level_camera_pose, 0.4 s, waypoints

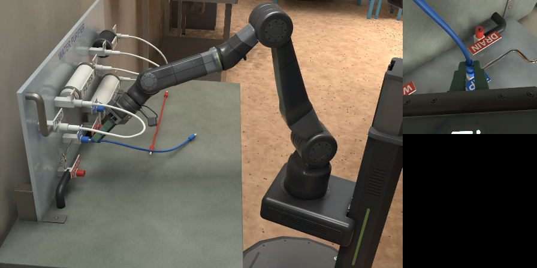R -266 762 1224, -66 67 -34, -6 -50 -87, 12. Base. Camera 890, 2 52 86, 100 -5 0
R433690556434567466494450413012 B500500500

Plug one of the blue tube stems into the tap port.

R430690556431565468494450413000
